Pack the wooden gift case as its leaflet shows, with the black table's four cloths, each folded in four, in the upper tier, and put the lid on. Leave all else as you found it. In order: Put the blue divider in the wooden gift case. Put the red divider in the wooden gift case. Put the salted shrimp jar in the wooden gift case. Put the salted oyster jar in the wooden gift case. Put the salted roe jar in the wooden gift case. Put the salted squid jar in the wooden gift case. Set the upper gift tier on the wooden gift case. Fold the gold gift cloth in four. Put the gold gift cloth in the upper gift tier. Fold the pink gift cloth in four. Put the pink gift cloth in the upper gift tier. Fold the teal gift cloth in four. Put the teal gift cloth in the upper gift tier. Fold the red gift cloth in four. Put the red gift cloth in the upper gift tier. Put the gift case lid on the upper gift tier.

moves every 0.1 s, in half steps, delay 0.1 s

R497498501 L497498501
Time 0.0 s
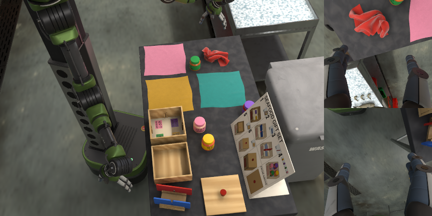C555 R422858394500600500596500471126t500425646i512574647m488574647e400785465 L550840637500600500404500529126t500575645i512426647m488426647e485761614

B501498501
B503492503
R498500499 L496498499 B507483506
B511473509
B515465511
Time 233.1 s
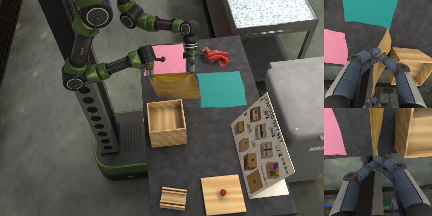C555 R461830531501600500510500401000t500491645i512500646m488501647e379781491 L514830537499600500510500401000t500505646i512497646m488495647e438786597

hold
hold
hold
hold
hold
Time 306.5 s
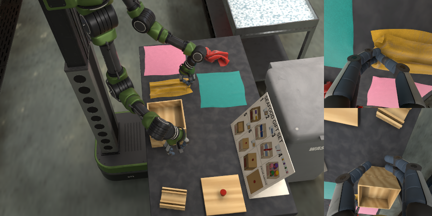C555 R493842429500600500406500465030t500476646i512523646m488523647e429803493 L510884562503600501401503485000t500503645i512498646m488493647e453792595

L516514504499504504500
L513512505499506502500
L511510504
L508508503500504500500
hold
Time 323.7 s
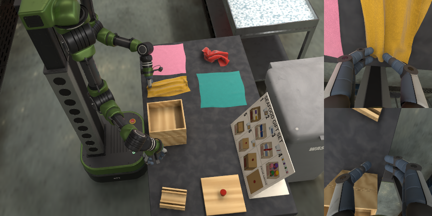C555 R468861426500600500406500465030t500476646i512523646m488523647e403822490 L454886563500600501510501401020t500519645i512482646m488482647e374822615

L497512501
L499508502
hold
hold
hold
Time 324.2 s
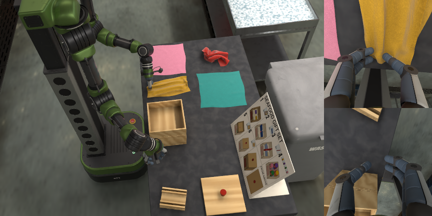C555 R467861426500600500406500465030t500476646i512523646m488523647e403822490 L454889563500600501510501401019t500519645i512482646m488482647e374822615

L497500501t500496500i500503501m500505500
Lt500495500i500504500
Lt500495500i500505500m500506500
Lt500495500i500505500m500506500
Lt500495500i500505500m500506500
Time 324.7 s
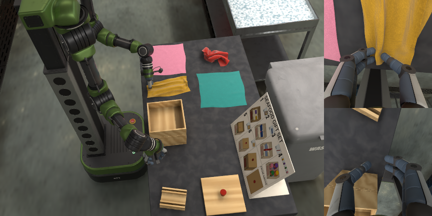C555 R467861426500600500406500465030t500476646i512523646m488523647e403822490 L454889563500600501510501401012t500515646i512486647m488486647e374822615

Lt500495500i500505500m500506500
Lt500495500i500505500m500506500
Lt500495500i500506500m500507500
Lt500494499i500506499m500507499
Lt500493499i500507499m500503498
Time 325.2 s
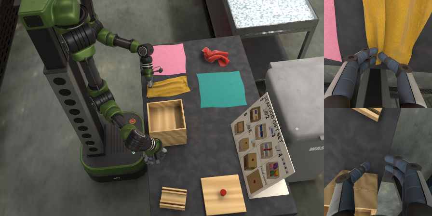C555 R467861426500600500406500465030t500476646i512523646m488523647e403822490 L454889563500600501510501401000t500509646i512492648m488493648e374822615

Lt500493499i500507499m500503498
Lt500498499i500502499m500505498
Lt500494497i500505497m500508497
Lt500491495i500508496m500511496
R499498502 Lt500489495i500509497m500512496
hold
Li500509496
Li500508496
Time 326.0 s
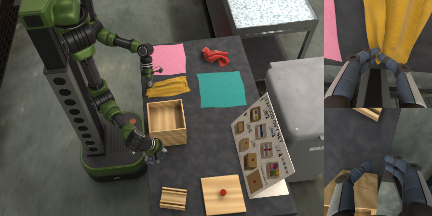C555 R468861426500600500406500465030t500476646i512523646m488523647e403822490 L454889563500600501510501401000t500507646i512495647m488493648e374822615

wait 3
L496500500
L491498501
L487498500
L483496500
L478496501m500511495
L474498501
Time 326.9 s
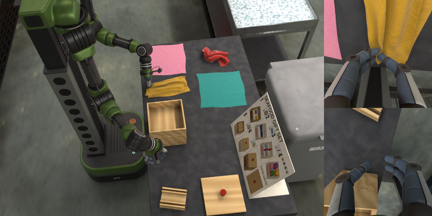C555 R468861426500600500406500465030t500476646i512523646m488523647e403822490 L452888563500600501510501401000t500507646i512495647m488494648e373822616

L472498500
L470500500
L470500502
L470500502
L471500502
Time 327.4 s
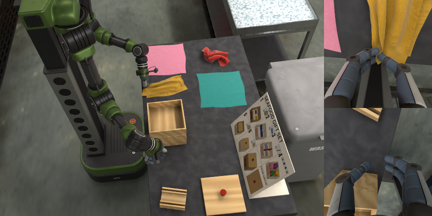C555 R468861426500600500406500465030t500476646i512523646m488523647e403822490 L446888563500600501510501401000t500507646i512495647m488494648e368821618

L472500500
L475500499
L478500501
L485500501
L491498501
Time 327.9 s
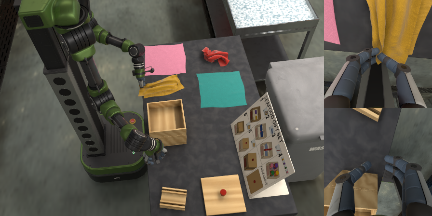C555 R468861426500600500406500465030t500476646i512523646m488523647e403822490 L441888563500600501510501401000t500507646i512495647m488494648e365820621

hold
hold
hold
R506494507500498500500t500496500i500504500m500504500
R519486513500494500500t500487500i500513500m500513500
R540472523500488500500t500485500i500514500m500514500
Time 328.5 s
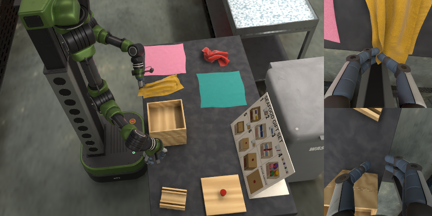C555 R468861426500600500407500464034t500474646i512525646m488525647e403822490 L440888563500600501510501401000t500507646i512495647m488494648e364820622

R561462531500482500500t500489500
R577452539500478500500
R583450546500476500500
R585448548501474498500
R581450553503474499500
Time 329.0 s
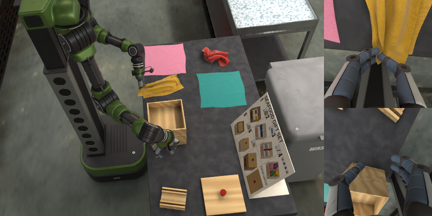C555 R481854432499600499412499453059t500461646i512537646m488537647e409821485 L440888563500600501510501401000t500507646i512495647m488494648e364820622

R568456565503474499500 L497500501
R554466580500472500500
R536476594501472498500
R523486605501472498500
R514490612503472499500
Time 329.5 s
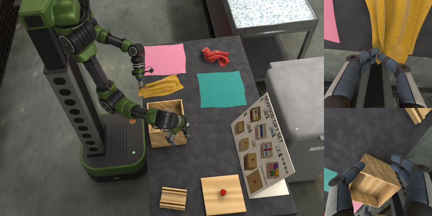C555 R496845448500600500424500435060t500461646i512537646m488538647e417819484 L440888563500600501510501401000t500507646i512495647m488494648e364820622

R513492616500470500500
R513492616500470500500
R511494615500470500500
R512494613502472501500
R510494612502472501500
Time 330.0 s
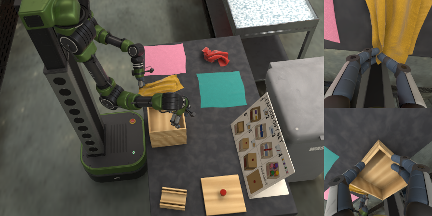C555 R500844473500600499440499420060t500461646i512537646m488538647e416820491 L440888563500600501510501401000t500507646i512495647m488494648e364819622

R505496613502470501500
R496498614500470500500
R490502614498468499500
R484506613497468501500
R481508615497468501500
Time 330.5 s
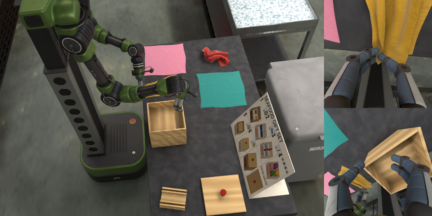C555 R501844497500600498460498409060t500461646i512537646m488538647e416821496 L440888563500600501510501401000t500507646i512495647m488494648e364819622

R479508614497470501500
R480508612496470500500
R480508612496468500500
R481512610496470500500
R479518609497472501500
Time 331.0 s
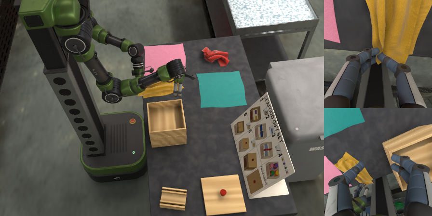C555 R498846521499600494482494402060t500461646i512537646m488538647e415821501 L440888563500600501510501401000t500507646i512495647m488494648e364819622

R478530605497478501500
R478542601496482500500
R477552596496486500500
R477558596496488500500
R476560594496490499500
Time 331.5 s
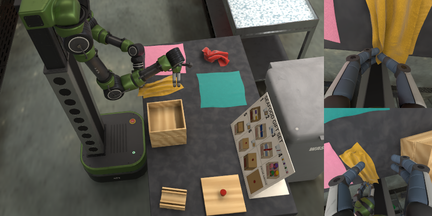C555 R495853541499600490496490401060t500461646i512537646m488538647e415821505 L440888563500600501510501401000t500507646i512495647m488494648e364819622

R476560594496492499500
R477560592496492499500
R476560594496490499500
R476562594496490499500
R476560594496490499500
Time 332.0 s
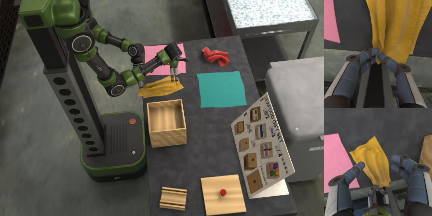C555 R490867563500599486504486401060t500461646i512537646m488538647e416820511 L440888563500600501510501401000t500507646i512495647m488494648e364819622

R476558587496492499500
R478554582496492499500
R483542564498494499500
R488528545
R492514523500498500500
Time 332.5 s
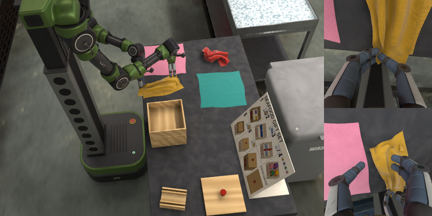C555 R487879580502598482509482402060t500461646i512537646m488538647e420818518 L440888563500600501510501401000t500507646i512495647m488494648e364819622

hold
hold
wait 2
R498500499
Rt500517500i500517500m500518500
Rt500514502i500513501m500513501
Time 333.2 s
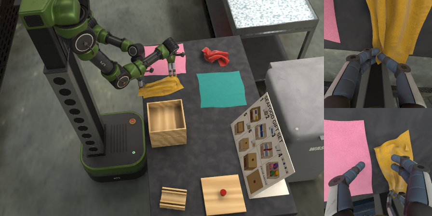C555 R486880582502598482510482402060t500461646i512537646m488538647e420817520 L440888563500600501510501401000t500507646i512495647m488494648e364819622

R498498499t500514502i500511501m500512501
Rt500515500i500507501m500507501
Rt500516499i500507501m500507501
Rt500512498i500507500m500507500
Ri500507500m500507500
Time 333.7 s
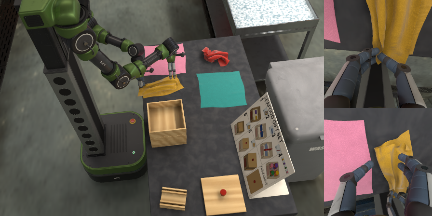C555 R486880582502598482510482402054t500484647i512555648m488555648e420817520 L440888563500600501510501401000t500507646i512495647m488494648e364819622

Ri500506500m500507500
Ri500506500m500507500
Rt500501500i500506500m500507499
Ri500506500m500507499
Ri500506500m500507499
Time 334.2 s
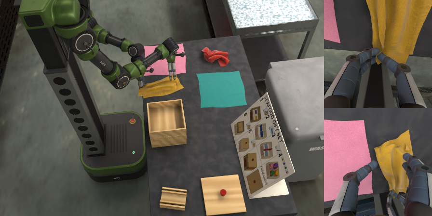C555 R486880582502598482510482402058t500490646i512565648m488566648e420817520 L440888563500600501510501401000t500507646i512495647m488494648e364819622

Ri500506499m500506499
Ri500505499m500503499
hold
hold
R499500497
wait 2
R499498497i500498499m500496500
Ri500493502m500491503
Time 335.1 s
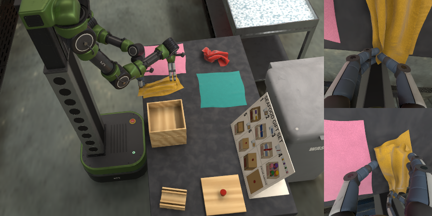C555 R486880582502598482510482402066t500491646i512574647m488574646e420817520 L440888563500600501510501401000t500507646i512495647m488494648e364819622

Ri500492502m500490502
Ri500490502m500490502
hold
Ri500494500m500493500
Ri500494500m500494500
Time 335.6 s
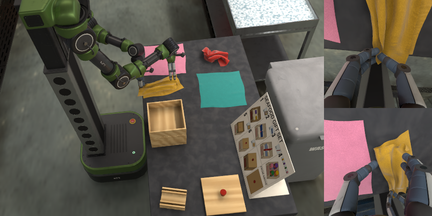C555 R486880582502598482510482402054t500491646i512562649m488561649e420817520 L440888563500600501510501401000t500507646i512495647m488494648e364819622

Ri500494500m500494500
Ri500493500m500494500
Ri500494499m500494499
Ri500494499m500494499
Ri500494499m500495499
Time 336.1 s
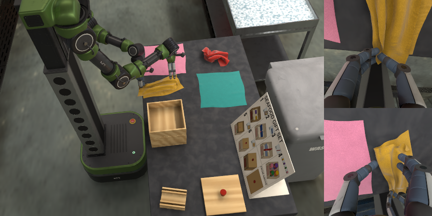C555 R486880582502598482510482402044t500491646i512552648m488551648e420817520 L440888563500600501510501401000t500507646i512495647m488494648e364819622

Ri500494499m500494499
R498500499i500495499m500496499
R498504499503500499500
R499508497504500500500
R500518496506500500500
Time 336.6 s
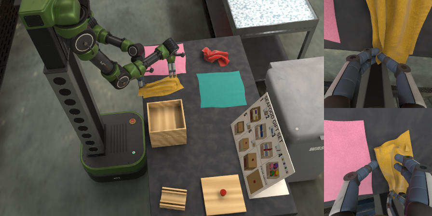C555 R486881582502599483510483402037t500491646i512545647m488545647e420817520 L440888563500600501510501401000t500507646i512495647m488494648e364819622

R502528494508498501500
R502534494510498502500
R500536494510500502500
R500528496510500502500
R499520497506500500500
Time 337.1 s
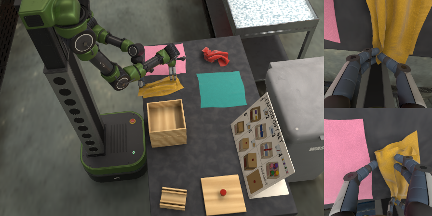C555 R487886582501599489511489401037t500491646i512545647m488544647e420818518 L440888563500600501510501401000t500507646i512495647m488494648e364819622

R499510497504500500500
hold
hold
hold
Ri500491500m500492500
Ri500485501m500485501
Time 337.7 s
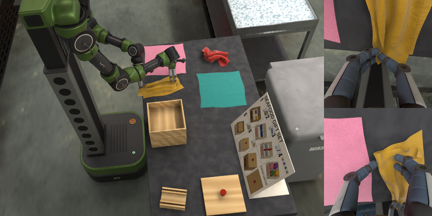C555 R487889581501600492511492401037t500491646i512545647m488544647e420818517 L440888563500600501510501401000t500507646i512495647m488494648e364819622

Rt500500499i500488502m500488502
Ri500489502m500489502
Ri500488501m500488501
Ri500486500m500486500
Rt500500501i500486499m500485499
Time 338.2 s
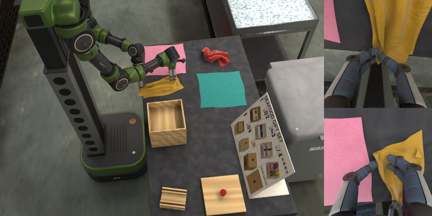C555 R487889581501600492511492401018t500491645i512526649m488526649e420818517 L440888563500600501510501401000t500507646i512495647m488494648e364819622

Ri500485498m500485498
Ri500488498m500488498
hold
hold
Rm500498499
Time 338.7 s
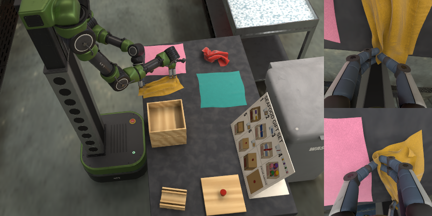C555 R487889581501600492511492401003t500491646i512510647m488510648e420818517 L440888563500600501510501401000t500507646i512495647m488494648e364819622

Rt500500499
Rt500501499
Rt500506499i500493499m500493499
Rt500505500
Rt500505500
Rt500500499i500492499m500498499
Rt500506497i500494497m500494497
Rt500509496i500492496m500491496
Rt500512495i500490495m500489496
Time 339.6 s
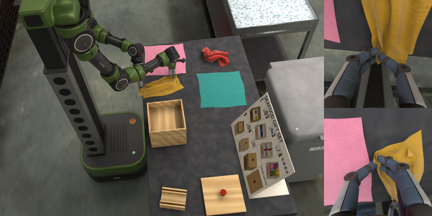C555 R487889581501600492511492401000t500491646i512507648m488508648e420818517 L440888563500600501510501401000t500507646i512495647m488494648e364819622

hold
Ri500491496
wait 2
R501494498502500501500 L499494497
R500486494504500500500 L499486497
R503470486506500500500 L500472496
R506458479510500502500 L498462493
R508446473510500502500 L500452489
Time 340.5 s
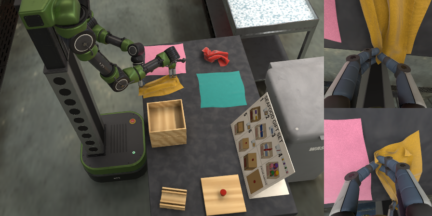C555 R487887580501600493510493401000t500493645i512505647m488506647e419819516 L441886563500600501510501401000t500507646i512495647m488494648e364820622

R508442467510500502500 L500446487
R507440464508500501500 L501442485
R508440462 L500442483498500499500
R508442462 L501442481
R508442460 L501444481
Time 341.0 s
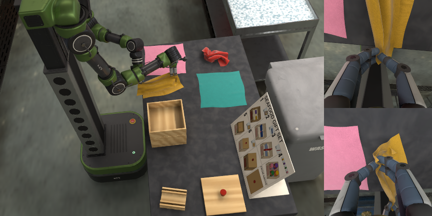C555 R489875574500600500511500401000t500493645i512505647m488506647e416820512 L441875560500600500510500401000t500507646i512495647m488494648e365820622

R509444459 L502444477
R508446456 L501448475
R507452452 L502450471
R508454450 L502454467
R509458446 L503456463
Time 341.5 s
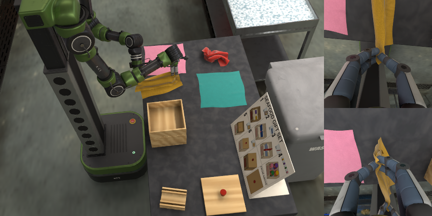C555 R490863565500600501511501401000t500493645i512505647m488506647e415820509 L441864555500600500510500401000t500507646i512495647m488494648e369821621

R509460446 L502460460
R507462445 L503462463
R508464450 L502466467
R504472461 L501472473
R503480474 L501480481
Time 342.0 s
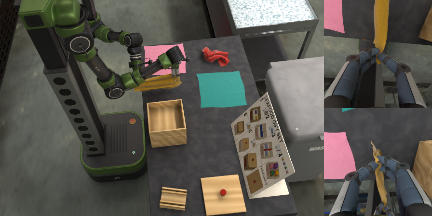C555 R492856555500600501510501401000t500493645i512505647m488506648e415820507 L442856548500600500510500401000t500507646i512495647m488494648e376822618

R501488485 L500488489
R500494494
hold
hold
hold
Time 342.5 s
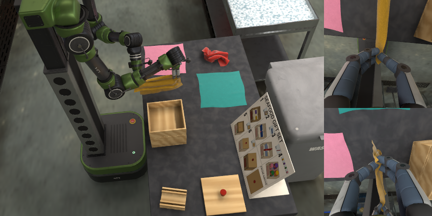C555 R493852550500600500510500401000t500493645i512505647m488506648e416820506 L442852545500600500511500401000t500507646i512495647m488494648e378822616

hold
hold
hold
hold
hold
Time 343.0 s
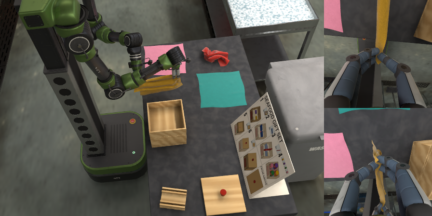C555 R493853550500600500510500401000t500493645i512505647m488506648e416820506 L442852545500600500510500401000t500507646i512495647m488494648e378822616

hold
hold
hold
hold
hold
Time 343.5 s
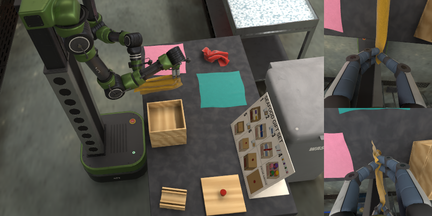C555 R493853550500600500510500401000t500493645i512505647m488506648e416820506 L442852545500600500510500401000t500507646i512495647m488494648e378822616

hold
hold
hold
R498500495 L498502495
R495504490 L498504489
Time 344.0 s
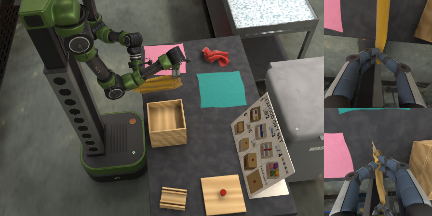C555 R493853550500600500510500401000t500493645i512505647m488506648e416820506 L442852545500600500510500401000t500507646i512495647m488494648e378822616

R495508479 L496510477
R494514470 L493514468
R493518466 L492518463
R491522467 L492522465
R490526481 L492526480
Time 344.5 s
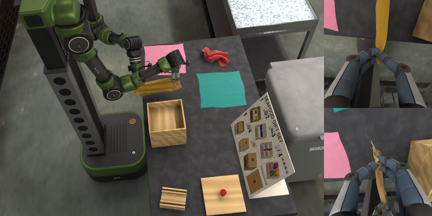C555 R492855546500600500510500401000t500493645i512505647m488506648e414821505 L442855540500600500510500401000t500507646i512495647m488494648e380822615

R492530497498500499500 L492530497
R493532519496500499500 L493532519498500499500
R495532532494500500500 L492534533496500500500
R493530542494500500500 L492532544494500500500
R493528547492500499500 L492530546492500499500
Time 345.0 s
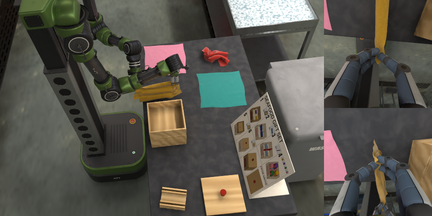C555 R491861545500600499511499401000t500493645i512505647m488506648e411821504 L441860539500600500510500401000t500507646i512495647m488494648e378822617

R493528548492500497500 L493528547490500498500
R493528547492500497500 L493528547490500498500
R494528545492500497500 L494530545492500499500
R497530544492500497500 L494530545492500497500
R495532543490500498500 L495534543492500497500
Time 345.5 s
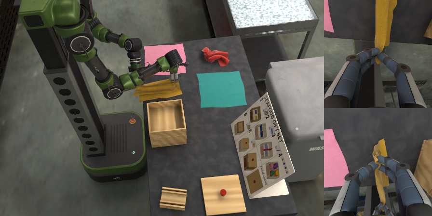C555 R490868555501600493510492401000t500493645i512505647m488506647e413821507 L440868550500600493510493401000t500507646i512495647m488494648e368820622

R497534542490500498500 L496536541490500498500
R497536542490500498500 L498536540490500498500
R498536540490500498500 L498538540490500498500
R498536540490500498500 L498538540490500498500
R499536538491500497500 L498538540490500498500
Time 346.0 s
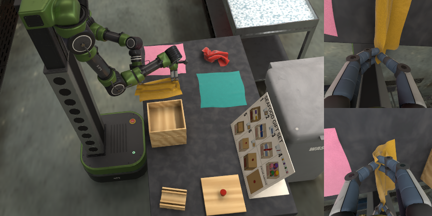C555 R490875564501599485510485402000t500493645i512505647m488506647e416820512 L440875559501599486510486402000t500507646i512495647m488494648e360818623

R499536538491500497500 L501536539490500498500
R503534539492500497500 L503536539490500498500
R505532538492500499500 L505534538490500498500
R507528534492500499500 L504530536492500499500
R505522527 L505522527494500498500
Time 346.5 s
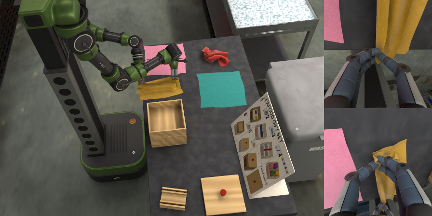C555 R491883572503597477510477403000t500493645i512505647m488506647e421818518 L440883567502597478510478403000t500507646i512495647m488494648e355817617

R503514520496500499500 L504514518496500499500
L501508509
R499502504
hold
hold
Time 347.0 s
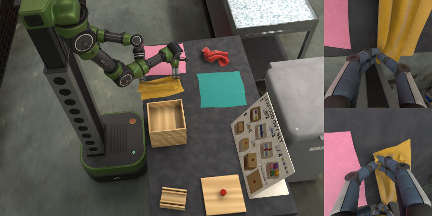C555 R492886577503597474510474404000t500493645i512505647m488506647e424816522 L442887571503597474510474404000t500507646i512495647m488494648e355818614

hold
hold
hold
L499500497
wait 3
Rt500509496m500492496
Rt500504497i500497497m500496497 Lt500494497i500503498m500506497
Rt500495500i500505499m500505499 Lt500504498i500495499m500496498
Rt500489500i500511499m500510499 Lt500510499i500489499m500490498
Rt500489501i500512500m500510500 Lt500512500i500488500m500489499
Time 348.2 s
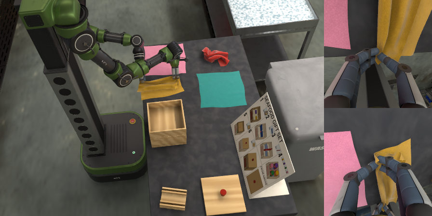C555 R492887577503597474510474404000t500492645i512506646m488507647e424816522 L442887571503597474510474404000t500507646i512494646m488494647e355818614

Ri500508501
Lt500503501i500496501
Rt500499500
hold
L498498499
R499496497 L498496499t500500499
R499492497502500501500 L498492499502500501500
